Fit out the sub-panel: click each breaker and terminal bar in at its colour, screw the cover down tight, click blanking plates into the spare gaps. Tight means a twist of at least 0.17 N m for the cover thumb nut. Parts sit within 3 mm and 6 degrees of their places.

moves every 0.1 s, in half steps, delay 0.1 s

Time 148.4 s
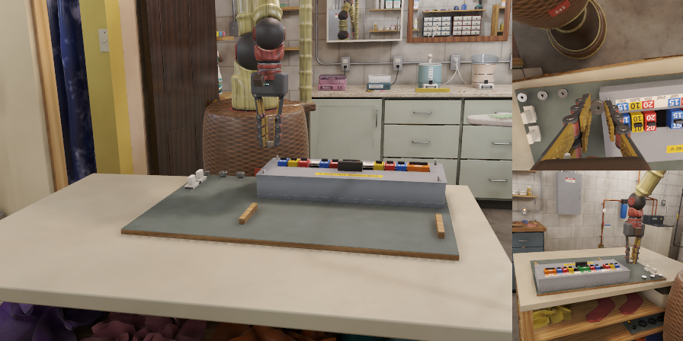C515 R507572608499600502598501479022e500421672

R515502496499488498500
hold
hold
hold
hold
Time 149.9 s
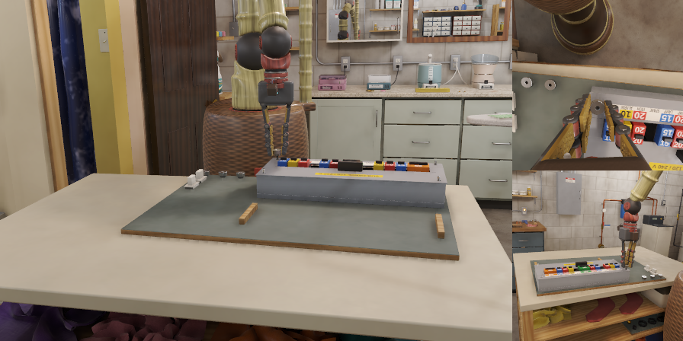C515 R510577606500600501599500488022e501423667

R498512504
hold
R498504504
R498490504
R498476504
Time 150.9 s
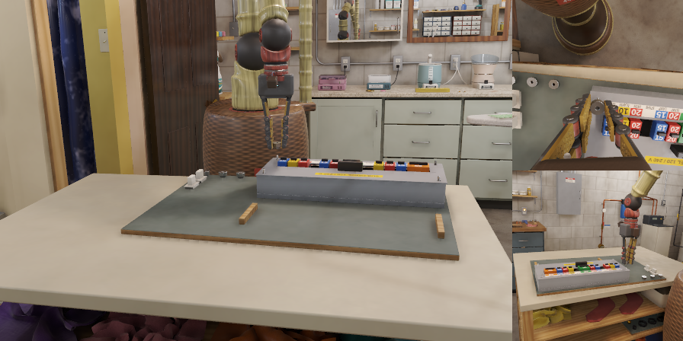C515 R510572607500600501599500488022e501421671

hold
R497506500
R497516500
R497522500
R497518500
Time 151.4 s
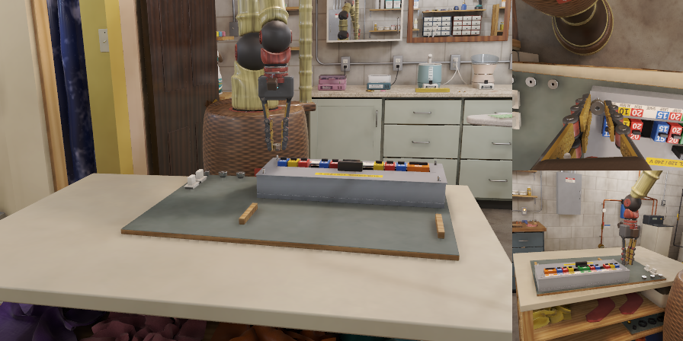C515 R510575606500600501599501488022e501422668

R498516501
R498514501
hold
hold
R498496501
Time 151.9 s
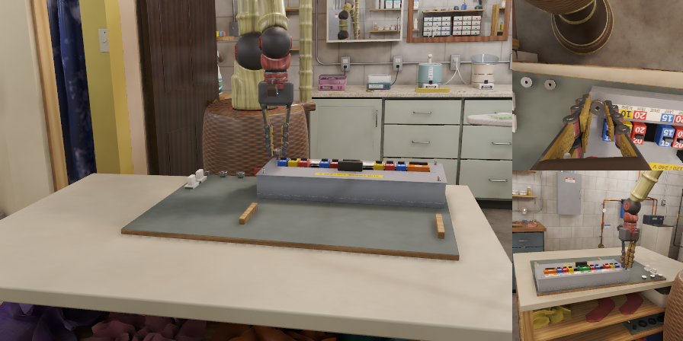C515 R510577606500600501599500488022e501423666

R498482504
R498470504
R498464504
R498476504
hold
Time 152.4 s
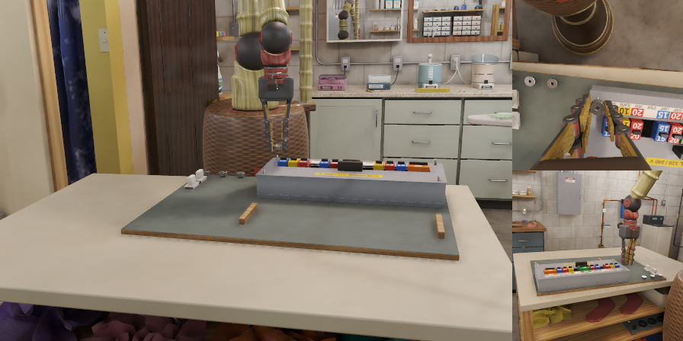C515 R510572606500600501599500488022e501421671

hold
R497498500
hold
hold
hold
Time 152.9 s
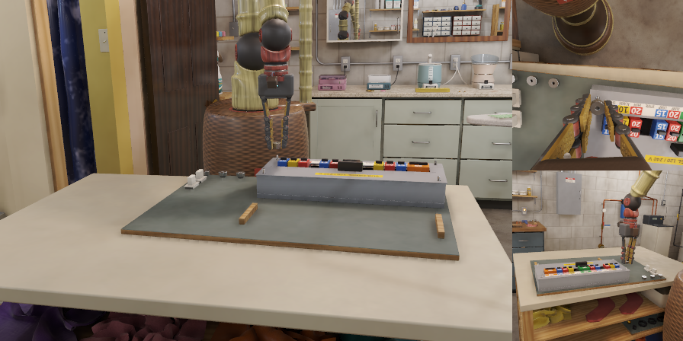C515 R510572606500600501599501488022e501421671

R498496504
hold
R497496503
hold
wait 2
R498508501
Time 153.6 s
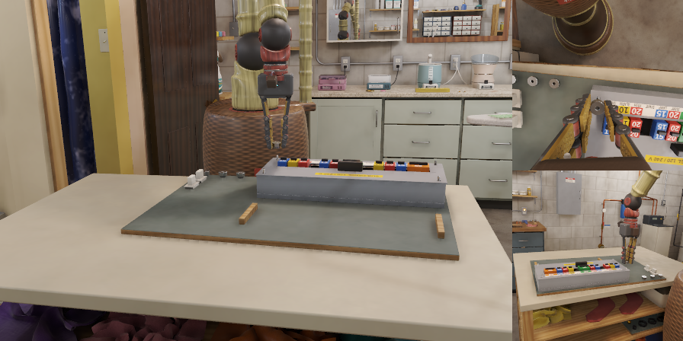C515 R510572606500600501599501488022e501421671

R500518503
R500522503499500498500
R498518501
R497516503
R497514503
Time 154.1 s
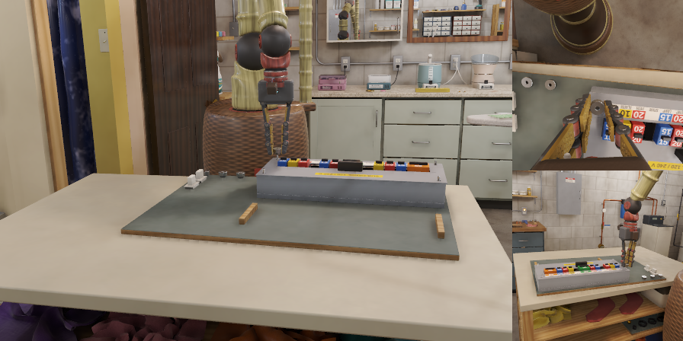C515 R510577606500600501599500488022e501423667

R498508501
hold
R498498501
hold
hold
R496496501500550500500
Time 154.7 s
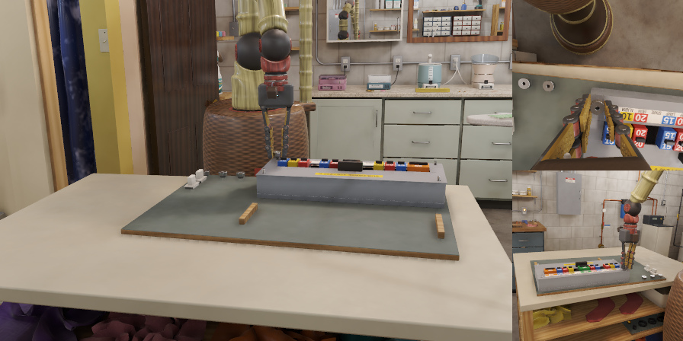C515 R510579606500600501599500488022e501424666

R496496501500598500500
R496496501500626500500
R496496501500628500500
R497496503500630500500
R497498503500630500500
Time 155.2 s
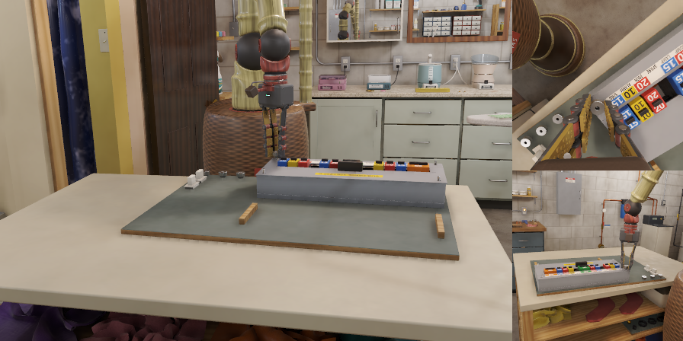C515 R510579606500600501545501411022e501424666

R498498504500630500500
R498498504500630500500
R498496504500630500500
R500496503500628500500
R500496503500628500500
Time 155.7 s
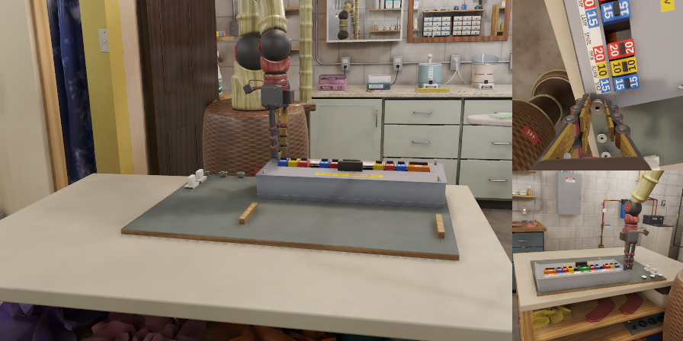C515 R510579607500600500440500420022e501423667

R500498503502628499500
R498498501500630497500
R498496501499630498500
R498496501500630500500
R500496500500628500500
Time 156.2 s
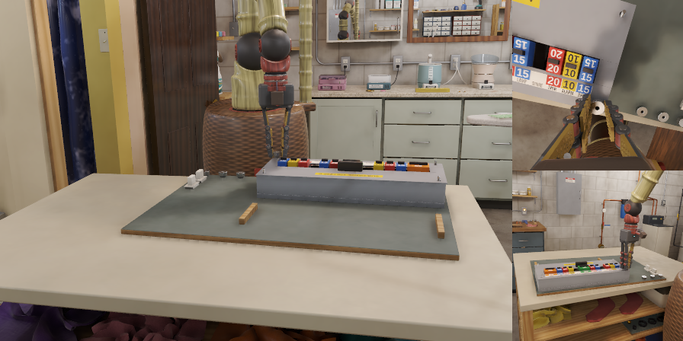C515 R510579607500600501402500519022e502423667

R500498500500628500500
R500496500499630498500
R500496500499630498500
R499496498499630498500
R497496500500628500500
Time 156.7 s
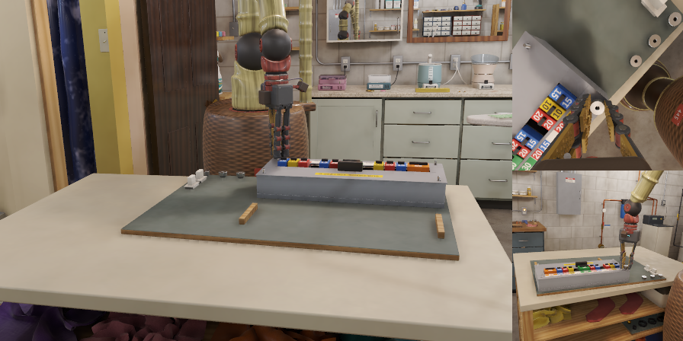C515 R510579607500600501474499596022e502424666

R497496500500628500500
R497496500500630500500
R497496500500630500500
R497498500499630498500
R497498500500622500510
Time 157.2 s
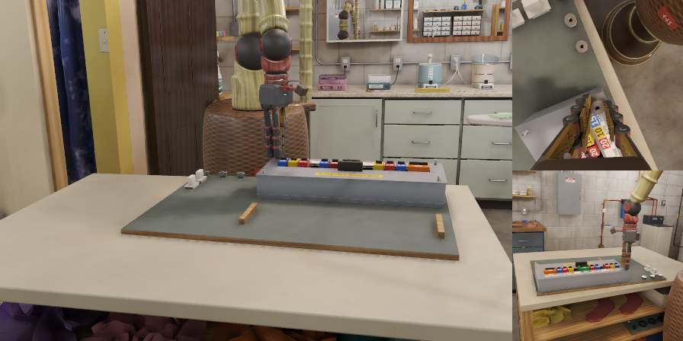C515 R510578606500600501567499574022e502424666

R497498500500580500507
R498496501500534500500
hold
hold
R497498503
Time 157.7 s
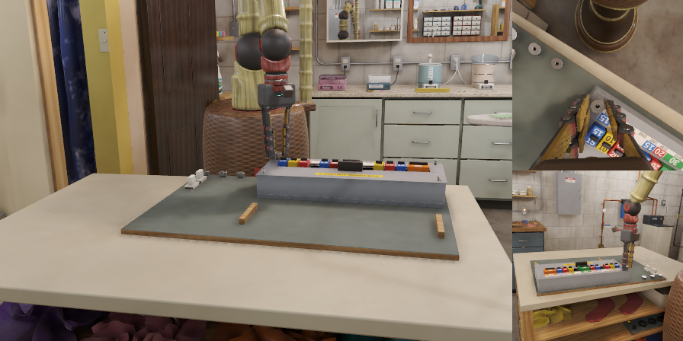C515 R510579606500600501594500535029e502424666

hold
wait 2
R500496503500450500500
R500496503498402501500
R500496503498374501500
R498498504500372500500
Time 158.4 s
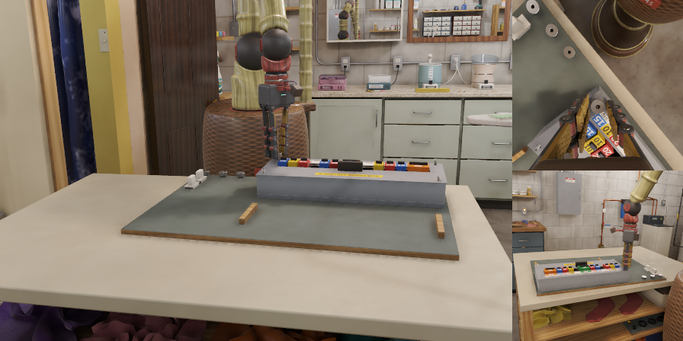C515 R510578606500600500563500578029e502423666

R498498504500372500500
R498498504500372500500
R498496504500372500500
R497496503500372500500
R497496503500372500500
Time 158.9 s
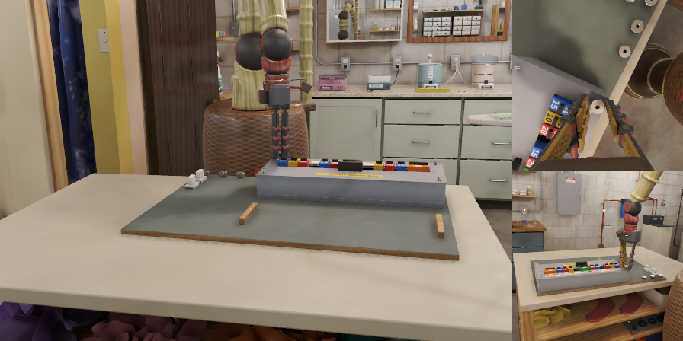C515 R510578607500600500458500591029e502423667

R497498503500372500500
R497498503500372500500
R497498503500372500500
R497496503500372500500
R494496502500372500500
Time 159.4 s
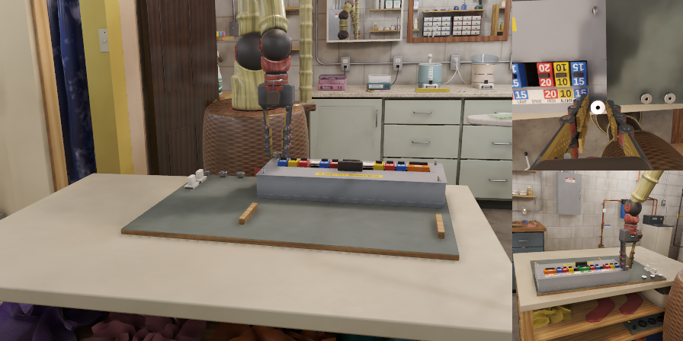C515 R510579607500600501400500504029e502423667

R496498501500372500500
R496498501500372500500
R497498500498372501500
R497496500498372501500
R497496500500372500500
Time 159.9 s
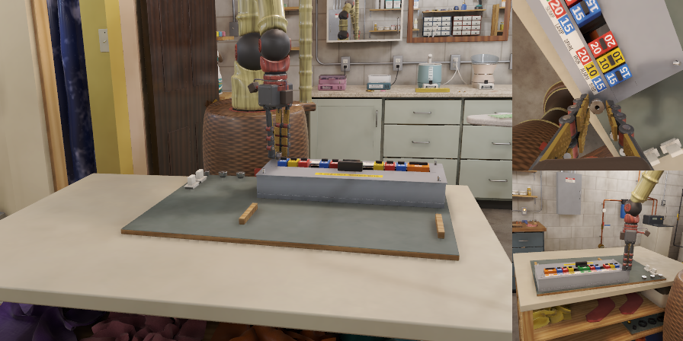C515 R510579607500600500442500418029e501423667

R497496500500372500500
R497498500500372500500
R498498501500372500500
R498498501500372500500
R500496500500372500500
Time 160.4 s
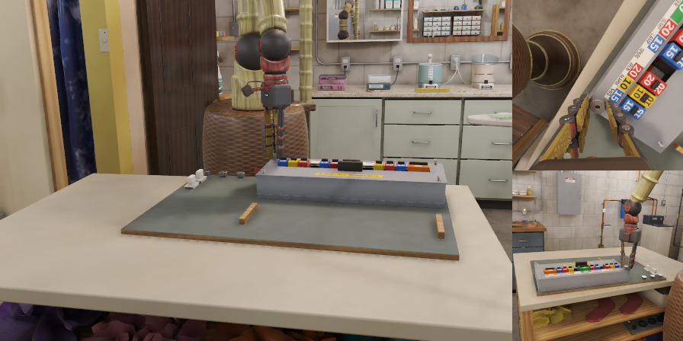C515 R509579606500600501556501417029e501424666

R500496500499372498500
R500496500499378498489
R498498501500414500500
R498498501498458501500
R498498501500492500500
